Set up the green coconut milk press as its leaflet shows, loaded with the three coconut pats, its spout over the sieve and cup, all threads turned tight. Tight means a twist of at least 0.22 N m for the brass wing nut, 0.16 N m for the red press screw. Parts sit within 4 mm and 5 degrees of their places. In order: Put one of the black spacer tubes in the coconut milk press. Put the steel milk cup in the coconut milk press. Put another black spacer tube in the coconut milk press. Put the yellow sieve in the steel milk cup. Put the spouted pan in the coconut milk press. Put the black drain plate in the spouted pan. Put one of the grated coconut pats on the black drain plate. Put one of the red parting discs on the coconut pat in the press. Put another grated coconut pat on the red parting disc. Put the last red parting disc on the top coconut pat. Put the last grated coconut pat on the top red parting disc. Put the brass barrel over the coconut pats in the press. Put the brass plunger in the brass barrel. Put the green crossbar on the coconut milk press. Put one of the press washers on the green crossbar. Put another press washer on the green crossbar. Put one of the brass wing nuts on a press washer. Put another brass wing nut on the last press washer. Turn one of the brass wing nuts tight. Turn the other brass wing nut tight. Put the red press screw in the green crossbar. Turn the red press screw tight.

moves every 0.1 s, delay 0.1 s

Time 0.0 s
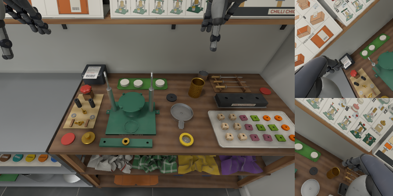C546 R540541346500600500511500599096t515488623i521606624m504606625r487607622l472604602e605523288 L434536328500600500488500401096t515512623i521394624m504394625r487393622l472396602e370530271

hold
R502502492
R505504480
R508506474
R509506474
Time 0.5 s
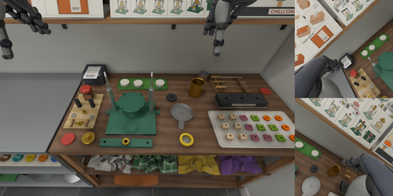C546 R542543339500600500511500599096t515488623i521606624m504606625r487607622l472604602e609524285 L434536328500600500488500401096t515512623i521394624m504394625r487393622l472396602e370530271

R506505482
R502502493
hold
hold
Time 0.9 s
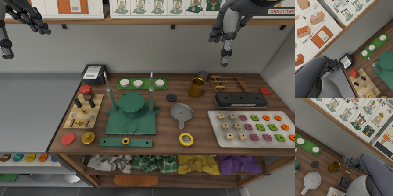C546 R544544335500600500511500599096t515488623i521606624m504606625r487607622l472604602e612525283 L434536328500600500488500401096t515512623i521394624m504394625r487393622l472396602e370530271

hold
B500500497
B500500488
B500500475
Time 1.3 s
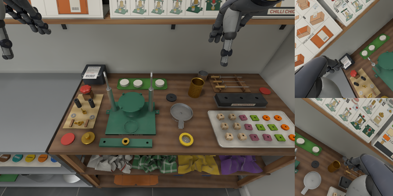C546 R544544335500600500511500599096t515488623i521606624m504606625r487607622l472604602e612525283 L434536328500600500488500401096t515512623i521394624m504394625r487393622l472396602e370530271

R502500500 B500500462
L503499500 B500500452
L503499500 B500500443
B500500435
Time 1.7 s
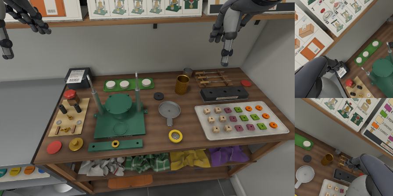C546 R544544335500600500511500599096t515488623i521606624m504606625r487607622l472604602e612525283 L434536328500600500488500401096t515512623i521394624m504394625r487393622l472396602e370530271

B500500429
R501500499 B500500425
L501500500 B500500424
B500500423
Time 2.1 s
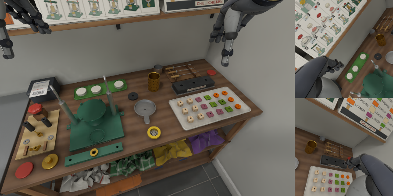C546 R544544334500600500511500599096t515488623i521606624m504606625r487607622l472604602e612525282 L434536328500600500488500401096t515512623i521394624m504394625r487393622l472396602e370530271

B500500425
B500500429
B500500435
R499500500 B500500443
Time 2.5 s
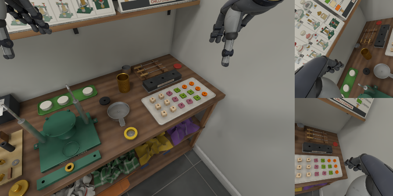C546 R544544334500600500511500599096t515488623i521606624m504606625r487607622l472604602e612525283 L434536328500600500488500401096t515512623i521394624m504394625r487393622l472396602e370530271

B500500452
L499500499 B500500463
B500500474
R498499500 L498500499 B500500486
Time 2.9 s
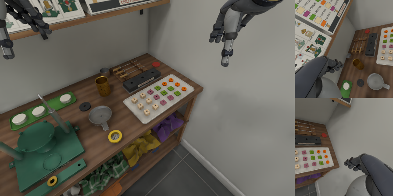C546 R544544334500600500511500599096t515488623i521606624m504606625r487607622l472604602e612525283 L434536328500600500488500401096t515512623i521394624m504394625r487393622l472396602e370530271

B504500496
R498500500 B517500501
B533500501
B544500500
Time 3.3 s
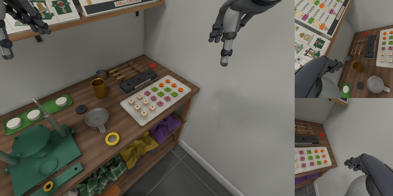C546 R544544335500600501511499599096t515488623i521606624m504606625r487607622l472604602e612525285 L434536328500600501488501401096t515512623i521394624m504394625r487393622l472396602e371530273

B548500500
B543500500
B530500500
B513500501
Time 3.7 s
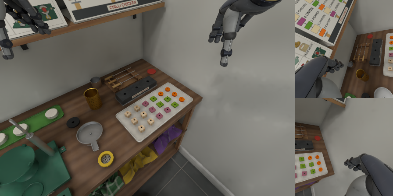C547 R544545334500600499511501599096t515488623i521606624m504606625r487607622l472604602e612525281 L434537328500600499488499401096t515512623i521394624m504394625r487393622l472396602e370530269

B502500505
B498500514
B499500525
R499501503 L498501502 B500500536
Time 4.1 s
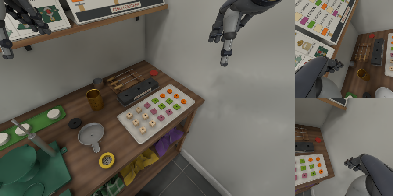C546 R544544335500600500511500599096t515488623i521606624m504606625r487607622l472604602e612525284 L434536328500600500488500401096t515512623i521394624m504394625r487393622l472396602e370530272

B500500545
B500500553
R499499498500499500500 B500500560
R499499499 L499499498 B500500567
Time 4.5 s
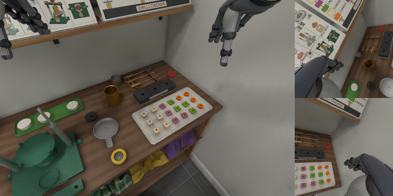C546 R543544335500600500511500599096t515488623i521606624m504606625r487607622l472604602e612525283 L434536328500600500488500401096t515512623i521394624m504394625r487393622l472396602e370530271

B500500572
B500500576
B500500579
B500500580
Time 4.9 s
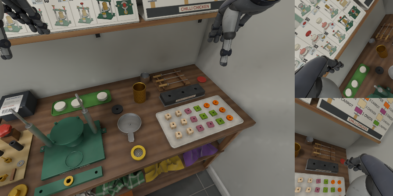C546 R543544335500600500511500599096t515488623i521606624m504606625r487607622l472604602e612525283 L433536328500600500488500401096t515512623i521394624m504394625r487393622l472396602e370530271

B500500580
B500500579
B500500576
B500500571
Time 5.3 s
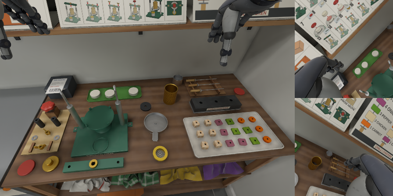C546 R543544335500600500511500599096t515488623i521606624m504606625r487607622l472604602e612525283 L433536328500600500488500401096t515512623i521394624m504394625r487393622l472396602e370530271

B500500566
B500500559
B500500552
B500500543
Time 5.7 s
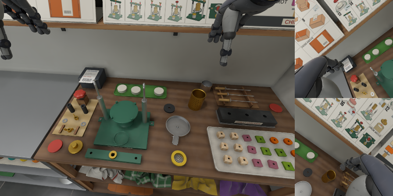C546 R543544335500600500511500599096t515488623i521606624m504606625r487607622l472604602e612525283 L433536328500600500488500401096t515512623i521394624m504394625r487393622l472396602e370530271

R501500499 L501500500 B500500534
L502500500 B500500524
B500500513
R502500500
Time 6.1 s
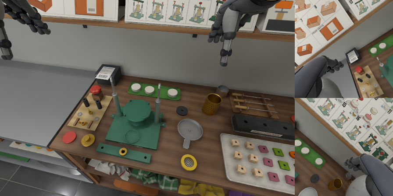C546 R543544335500600500511500599096t515488623i521606624m504606625r487607622l472604602e612525283 L434536328500600500488500401096t515512623i521394624m504394625r487393622l472396602e370530271

hold
hold
hold
hold
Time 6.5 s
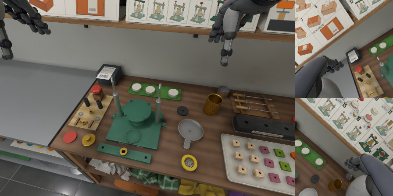C546 R544544335500600500511500599096t515488623i521606624m504606625r487607622l472604602e612525283 L434536328500600500488500401096t515512623i521394624m504394625r487393622l472396602e370530271

hold
Li501500500r500505501
Lm501500500r500528499l501515506
Li502500500m502500500r501560478l505546502
Lr502558452l507563477
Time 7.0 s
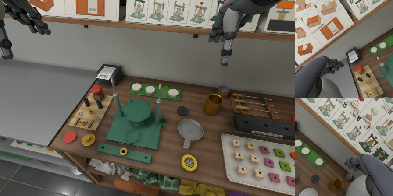C546 R544544335500600500511500599096t515488623i521606624m504606625r487607622l472604602e612525283 L434536328500600500488500401096t515512623i522395624m505394625r487413622l473405607e370530271

Lr504533448l506546454
Lr502507467l503518458
Ll500500480
Lr500500498l501500497
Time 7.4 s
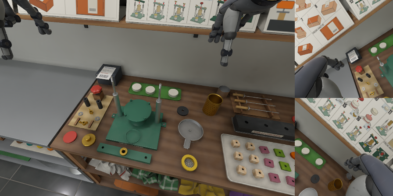C546 R544544335500600500511500599096t515488623i521606624m504606625r487607622l472604602e612525283 L434536328500600500488500401096t515512623i523394624m506394625r490460568l478462564e370530271

Lr500500499l501500497
Ri501500500r500495501 Ll501500498
Rm501500500r500472499l501485506 Ll500499497
Ri502500500m502500500r501440477l505454502
Rr502442452l507437477
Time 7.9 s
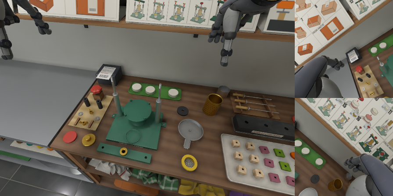C546 R544544335500600500511500599096t515488623i522605624m505606625r487587622l473595607e612525283 L434536328500600500488500401096t515512623i523394624m506394625r490460566l479461560e370530271

Rr505467448l506454454
Rr502493468l504483460
Rl501499481
Rr500500497l500501494
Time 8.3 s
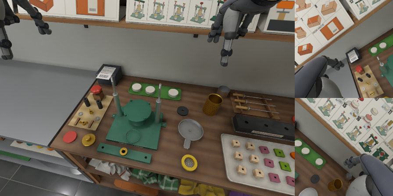C546 R544544335500600500511500599096t515488623i523606624m506606625r490540568l478539565e612525283 L434536328500600500488500401096t515512623i523394624m506394625r490460566l479461559e370530271

R503503501500501500500t500501500m500499500l501500496 L500504502t500498501i500502501m500501500
R509512504500502500500 L498513506500499500500t500494502i500505502m500503501r500500499l500500499
R516522508500504500500t500502501i500497501 L496522511t500496501i501504501m500504500r499500500l500500501
R523531511500505500500i500498501m500498500 L495527514500498500500t500492502i500506501m500506500r500500499l500500499
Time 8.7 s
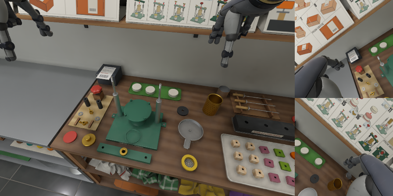C546 R546548336500600500513500599096t515489623i523605624m506606625r490540566l479539560e614528282 L433540329500600500489500401096t515509624i523398625m506396626r490460566l479461559e369533271

R529537513500505500500t500502501i500498501m500497500 L495529514500498500500t500499500i501500500m500500499r500500501l500500501
R531538513500504500500 L495529514500498500500t500497501i500501500m500501500
R531538514500505500500t500503501m501500500 L495529514500498500500t500489502i500504501m500505501r500500498l501500499
R531538514500505500500t500507502i500498501m500498501r500500499l500500499 L495530514501497500500t500498499i500504499m500505500r500501500l501500500
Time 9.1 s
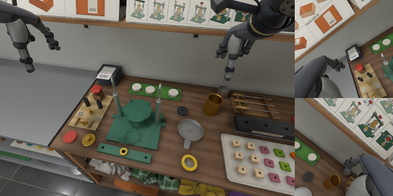C546 R558563342500600500520501598096t515491624i523603625m506603625r490540566l479539560e622538277 L431552336500600499492499400090t515505625i524401626m506399625r490460566l478461560e367538270

R532538514500505500500t500503500i501497500m500497500r500501500 L494530515501497500500t500496500i500501500r500500499l500500499
R533537515501506500500t500507502i500497501m500496501r500500499 L494529515500497500500t500507498i500497499r500500501l500500501
R533536515501507500500t500498499i500503499m500500499r500500501 L495529514500496500500t500499499i500503500m500505500
R533535516500507500500t500499499i500501498m500498499 L495529514500495500500i500503499
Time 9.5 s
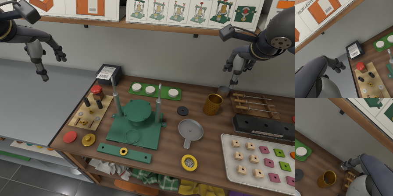C546 R572580348499600500528500596087t515497625i523598627m506600626r490540566l479539559e627547271 L428565342500600499497499400084t515502625i524402626m506403625r490460565l479461559e367542270

R533534518500507499500t500500499i500500499m500497499l500500501 L495530515500495500500i500504500m500505500e500504502
R533534520500508499500i500498499m500497500 L494529515501495500500t500496500i500504500m501504500e500502501
R531533522501509500500 L494529515501494500500t500495500i500505500m501505500
R529533525501509500500t500508501i500496501m500495501r500500498l500500499 L495530514500493500500t500495500i500504500m500504500
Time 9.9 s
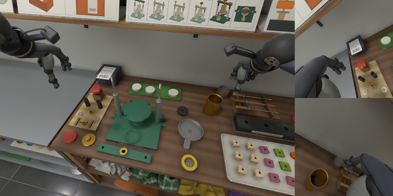C546 R587595356500600499539501592086t515497624i523598625m506597625r490540567l479539560e628553270 L426578349500600500504500400074t515498624i524408626m506410625r490460566l479461560e367544271

R527532528501509500500t500501500i500498500m500499500r500500499l500500499 L495530514500493500500t500495500i500504500m500505500
R523532532500509500500t500507501i500496501m500496500r500500499e489507518 L495529515501493500500t500495500i500505500
R519531536500509500500t500499500i501500500m500499500r500500501e484509523 L495530515500493500500t500495500m500505500
R515529539501508499500t500501500i500499500m500498500e479512528 L496529515500494500500t500496500i500505500
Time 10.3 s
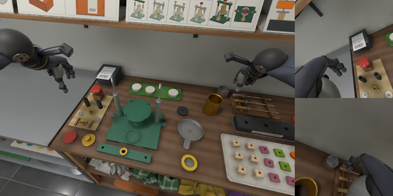C546 R598609369499600499551501586077t515502625i523595626m506594625r490540565l478539559e623557278 L424591355500600500515500401062t515491624i524414625m506415625r490460566l479461560e368545275

R512529539501508499500t500509500i500496500m500495500r500501498l501501499 L496529515500494500500t500496500i500505500m500505500
R509527539501508500500t500501499i500497499m500498500r500501500l500500501 L496530515500494500500t500496500i500505500
R506524536501508500500t500500499i500497499m500498500l500500501 L498530514501494500500t500494500m500503500l500500499
R503518528501508500500t500499500i501500500m500498500r500500501 L499529515501495500500t499500500l500501500
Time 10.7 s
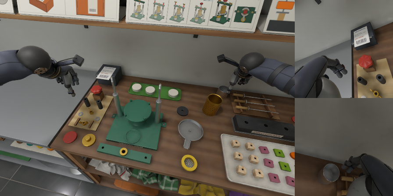C546 R603622386500600499561501579070t515506625i523591625m506590625r490541565l479539559e611563291 L422605362501600499524499403051t515487624i524420625m506420625r490460566l479461560e371547281

R501512518501507499500t500499500i500499500m501500500 L499529515500496500500t500496500i500505500m500505500l501500500e509501516
Rt500499500 L500530514500497500500t500496500l501500500
R499500502500501500500m500501500 L500527513501497501500i500505500m500505500
L501524511t500496500i500504500m500503500
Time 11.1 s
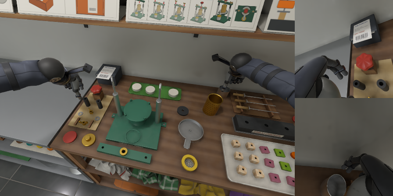C546 R604626392500600500567500574071t515504625i524590625m507590625r490541566l478539560e605565295 L422617368500600500530499404042t515482624i524425625m506425625r490460566l479461559e375548288

L501517508t500494499i500504499m500504499r500500499l500500499
L500508504t500499500i500501500m500501500r500500501l499500500
Lt499500500r500500501
Lt500501500r500500501l500500501
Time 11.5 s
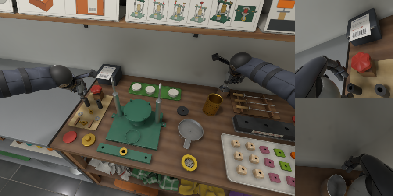C546 R604626392500600500567500574072t515504625i524590625m506590625r490541566l478539560e605565295 L422624371500600500531500405035t515478624i524428625m506428625r490460566l478461559e377550291

hold
L501500500
hold
R500500500
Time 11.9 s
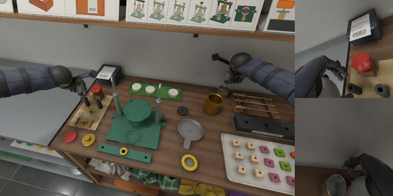C546 R604626392500600500567500574072t515504625i524590625m506590625r490541566l478539560e605565295 L422624371500600500531500405036t515479624i524427625m506428625r490460567l479461560e377550291

R500500501
hold
R500500500
hold
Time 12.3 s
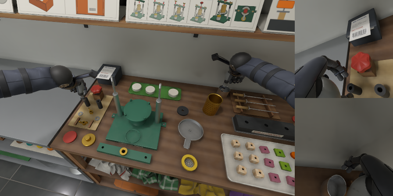C546 R604626393500600500567500574072t515504625i524590625m506590625r490541566l478539560e605565296 L422624371500600500531500405036t515479624i524427625m506428625r490460567l479461560e377550291

hold
L499507499
L499515499t500498500i500503500m500503500
L499519499t500496500i500505500m500505500
L500517499i500505500m500505500
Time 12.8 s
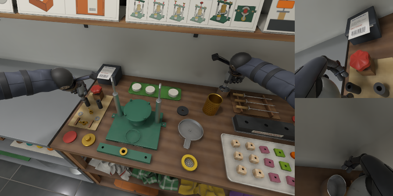C546 R604626393500600500567500574072t515504625i524590625m506590625r490541566l478539560e605565296 L422628371500600500531500405034t515478624i524429625m506430625r490460567l479461560e377551292

L500510499t500497500i500505500m500505500
L500503500t500497500i500505500m500505500
Lt500497500i500505500m500505500
Lt500497500i500505500m500505500
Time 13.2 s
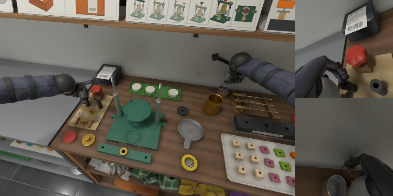C546 R604626393500600500567500574072t515504625i524590625m506590625r490541566l478539560e605565296 L422631371500600500531500405023t515474624i524436626m506436625r490460567l479461560e378553292

Lt499497500i500505500m500505500
Lt499496500i500506500m500505500
Lt500501500i500501500m500505500
Lt501496499i499503499m500502499r500500499l500500499
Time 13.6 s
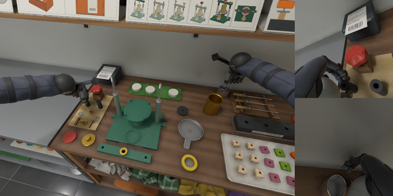C546 R604626393500600500567500574072t515504625i524590625m506590625r490541566l478539560e605565296 L422631371500600500531500405016t515472624i524440626m506441626r490460567l479461560e378552292

Lt501489497i499505498m500504497r500500497l500500498
Lt501486496i499506498m500504497l501500497
Lt501488497r500500497
L500492500t501488497i499507498m499505498r500500497l501499497
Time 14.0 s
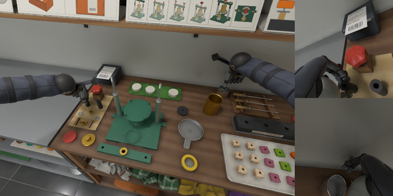C546 R604626393500600500567500574072t515504625i524590625m506590625r490541566l478539560e605565296 L422631371500600500531500405014t515470624i524441626m507442625r490460564l479461557e378553292

L500483499m499506498r500500497
L503475494r500500497l500500498e496490494
L505471487t501488497r500500497l500500498e493488489
L509468479500501499500i498507497l500500498e492488486
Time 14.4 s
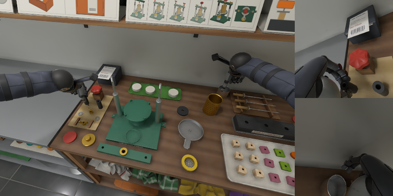C546 R604627393500600500567500574072t515504625i524590625m506590625r490541566l478539560e605566296 L423624369500600500531500405013t515470624i524441626m506442625r490460560l479460555e376550289

L514466471499502500500t501486496i498508497m500506497r500499497l500499498e490493484
L518463469499503500500t501484496i498509497m500507497l500499498e492493486
L521464469499503500500t501483495e495490490
L524465471500505500500r499499499l500499499
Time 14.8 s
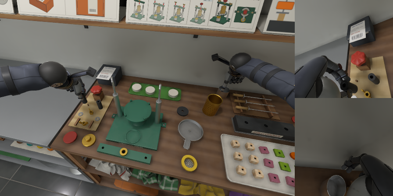C546 R604626393500600500567500574072t515504625i524590625m506590625r490541566l478539560e605565296 L429609357500600500528500404013t515470624i524441626m506442625r491459557l479459552e372546283

L527464474500506500500t501484495
L530464478499508500500m500508496r499499499
L534465481499509500500
L537467485499510500500
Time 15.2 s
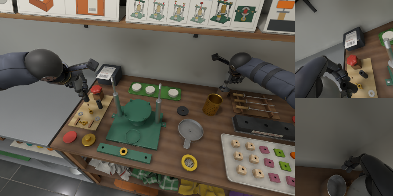C546 R604626393500600500567500574072t515504625i524590625m506590625r490541566l478539560e605565296 L441593346500600500518500402013t515470624i524441626m506442625r490458556l478459551e374540285

L539468488500510500500r500498499e517477517
L542470491500510500500e521475520
L543473494500510500500e525474521
L545476497500509499500
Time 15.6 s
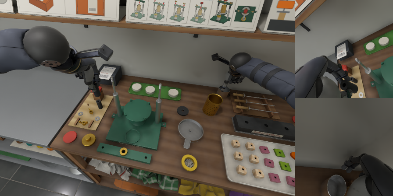C546 R604626393500600500567500574072t515504625i524590625m506590625r490541566l478539560e605565296 L459580341500600500503500400013t515470624i524441626m507442625r490457556l478458551e383530293

L547479499499508499500
L548482501499508500500
L549484503500507500500
L550487504501506499500e542484521
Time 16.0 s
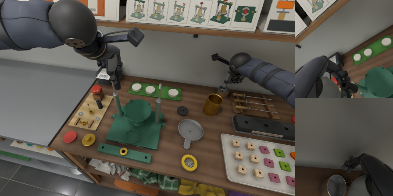C546 R604626393500600500567500574072t515504625i524590625m506590625r490541566l478539560e605565296 L479571341500600500490499400013t515470624i524441626m507442625r490457556l478458551e399522304

L550490504500505499500e543485519
L549493505500505500500e543489517
L547496506500504500500e542493515
L538500506501503499500e533497511
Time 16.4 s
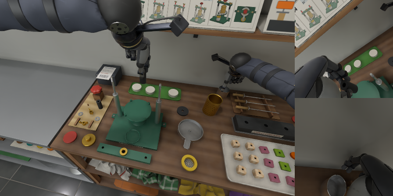C546 R604626393500600500567500574072t515504625i524590625m506590625r490541566l478539560e605565296 L501567343500600500483499402013t515470624i524441626m507442625r490457556l478458551e418516311

L526503504501503499500
L513503502
L504501500
hold
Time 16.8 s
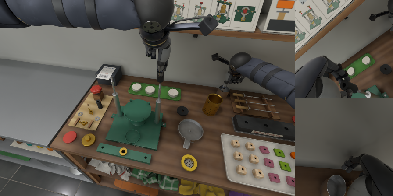C546 R604626393500600500567500574072t515504625i524590625m506590625r490541566l478539560e605565296 L511568345500600500480500402013t515470624i524441626m507442625r490457556l478458551e424516313

hold
hold
hold
L499501500
L499503499
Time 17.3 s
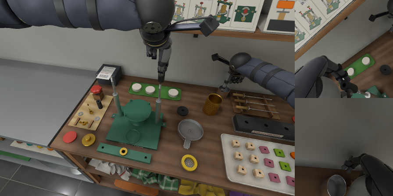C546 R604626393500600500567500574072t515504625i524590625m506590625r490541566l478539560e605565296 L511568345500600500480500402013t515470624i524441626m507442625r490457556l478458551e424517314

L499504498
L499505498501500501500
L500505498
L500505499
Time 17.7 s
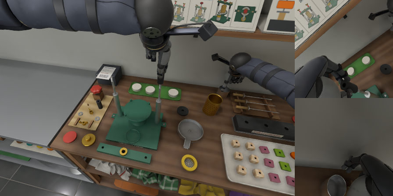C546 R604626393500600500567500574072t515504625i524590625m506590625r490541566l478539560e605565296 L510570344500600501480501402013t515470624i524441626m507442625r490457556l478458551e424517314

L500505500
L500505500
L500504499
L500504499
